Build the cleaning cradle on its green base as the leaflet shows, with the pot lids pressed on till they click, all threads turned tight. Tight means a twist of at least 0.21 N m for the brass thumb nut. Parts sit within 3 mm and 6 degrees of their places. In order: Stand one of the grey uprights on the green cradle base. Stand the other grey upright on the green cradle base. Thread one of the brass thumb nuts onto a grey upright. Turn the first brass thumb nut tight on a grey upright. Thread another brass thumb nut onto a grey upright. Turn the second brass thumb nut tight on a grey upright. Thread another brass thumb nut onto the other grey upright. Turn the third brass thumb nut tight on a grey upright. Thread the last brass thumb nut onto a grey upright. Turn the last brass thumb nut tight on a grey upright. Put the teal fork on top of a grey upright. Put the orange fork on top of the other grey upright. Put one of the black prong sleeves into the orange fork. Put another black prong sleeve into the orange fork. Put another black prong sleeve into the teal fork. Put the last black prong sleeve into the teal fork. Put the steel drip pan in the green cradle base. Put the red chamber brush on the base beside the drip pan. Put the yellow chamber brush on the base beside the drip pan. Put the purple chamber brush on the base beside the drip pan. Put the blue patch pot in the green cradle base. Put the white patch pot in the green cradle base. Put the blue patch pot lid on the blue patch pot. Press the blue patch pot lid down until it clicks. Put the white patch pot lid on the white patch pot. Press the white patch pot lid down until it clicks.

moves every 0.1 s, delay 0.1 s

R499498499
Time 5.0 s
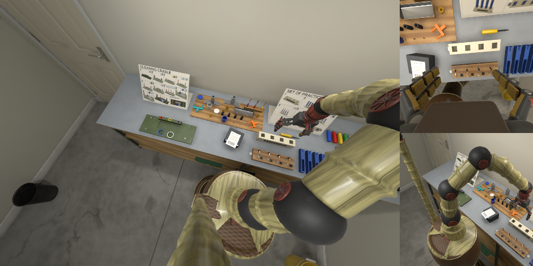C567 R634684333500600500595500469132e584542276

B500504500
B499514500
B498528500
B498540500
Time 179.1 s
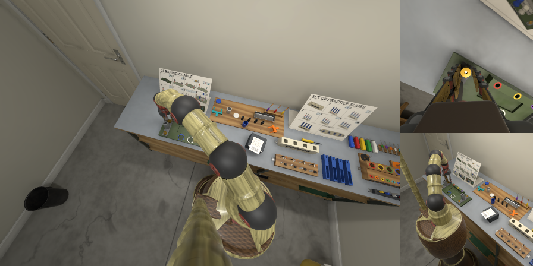C567 R441738383500600499595500530027e490602317

hold
hold
hold
R501497498500504500500
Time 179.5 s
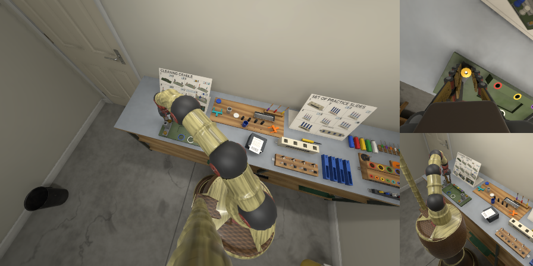C567 R441738383500600499595500530025e490602317

R501497498500524500500
R501497498500546500500
R501497498500558499500
R501498499500560499500
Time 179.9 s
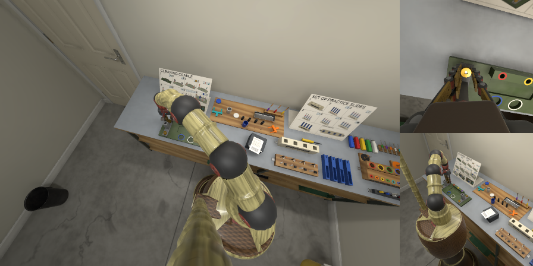C567 R441738382500600499599500488025e490602317

R501498499500561499500
R501497499501561499490
R501497499500561499500
R501497499500560499500
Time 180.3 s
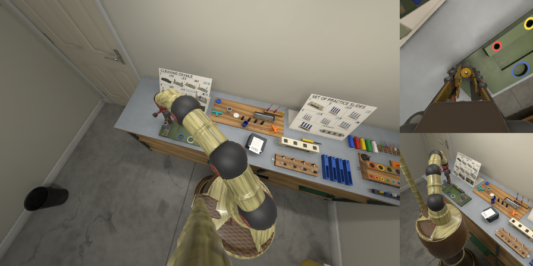C567 R441738382500600500547500412025e490602317

R501497499500561499500
R501497499500561499500
R501497499500561499500
R501497499500557499510
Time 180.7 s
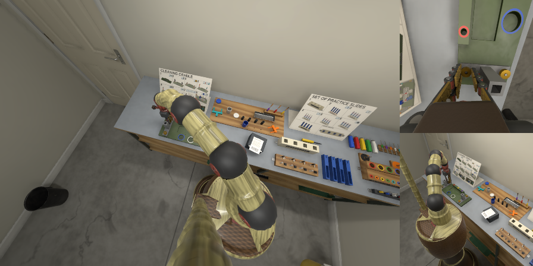C567 R441738382500600500474500403025e490602317

R502497499500537499507
hold
R502497499500502500500
hold
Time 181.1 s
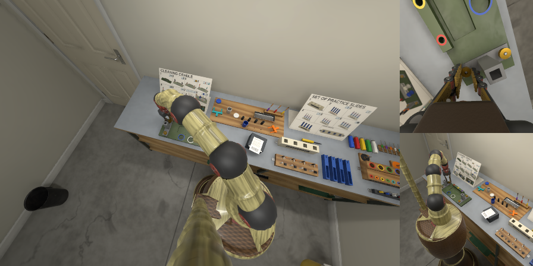C567 R441738382500600500436500423025e490602317

hold
R500498498500496500500
R500499498500476500500
R500498498500454500500
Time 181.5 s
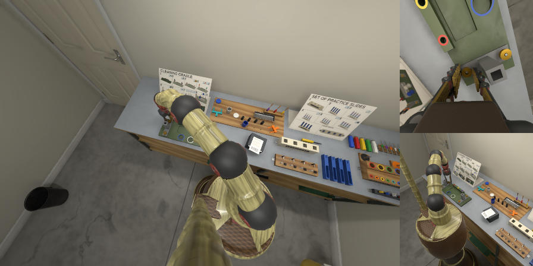C567 R440738383500600499446499416032e490602317

R501498498500442500500
R501498498500440501500
R501498498500439501500
R501498499500439501500
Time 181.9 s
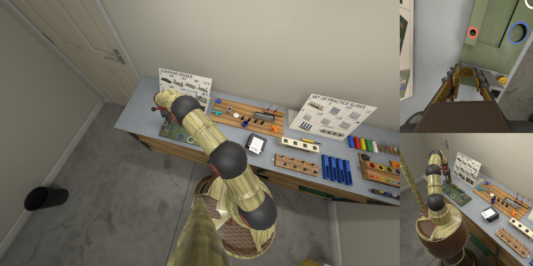C567 R441738382500600499515499401032e490602317

R501497499500439500500
R501498499500439500500
R501498499500439501500
R501498498500440501500
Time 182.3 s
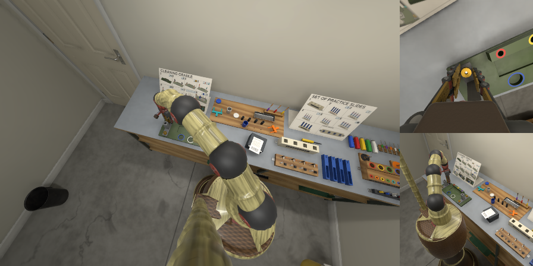C567 R441738383501600499585499447032e490602317

R501498498500440501500
R501498498500443500485
R501498499500463500500
R501497499500485500500
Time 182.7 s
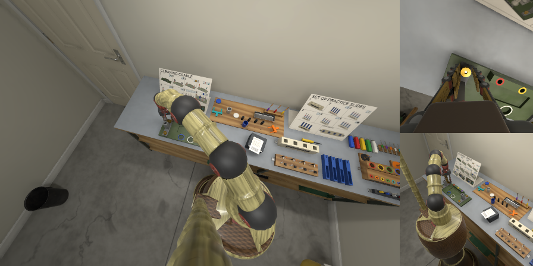C567 R441738382501600499596500528032e490602317

R501498499
hold
hold
hold
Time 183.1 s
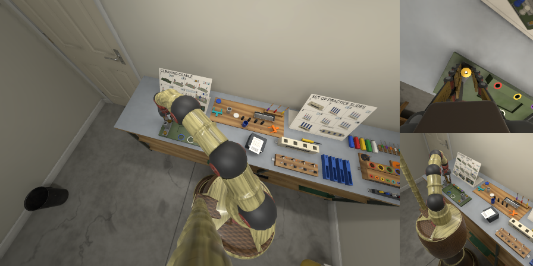C567 R441738383500600499595500530026e490602317

hold
hold
hold
R501498498500524500500
R501498498500548500500
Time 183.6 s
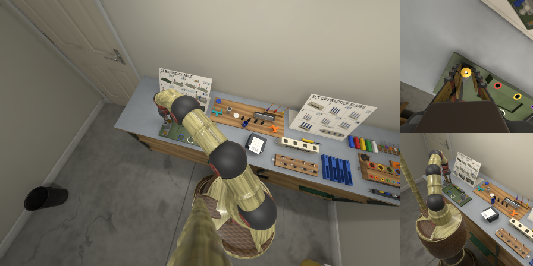C567 R441738383501600499595500530025e490602317

R501498498501560500500
R501498499501560499500
R501498499500560499500
R501498499500561499500
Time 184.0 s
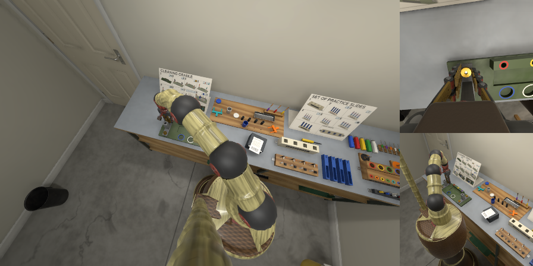C567 R441738382500600500591500458025e490602317

R501498499500561499500
R501498499500561499500
R501498499500561499500
R501498499500561499500
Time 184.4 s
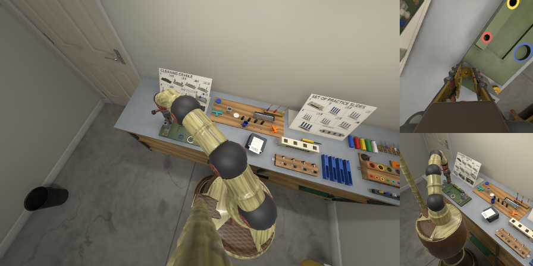C567 R441738383500600499517499401025e490602317

R501498499500560499500
R501498499500556499510
R502498499500537499507
hold
